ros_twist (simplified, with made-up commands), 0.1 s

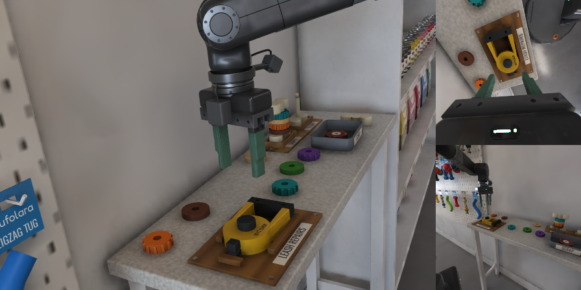R 430 308 150, -1 0 -100, -99 -11 1, 60. Base. Camera -70 715 416, 76 -56 -34, -62 -78 -11

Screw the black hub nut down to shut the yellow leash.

finished: true
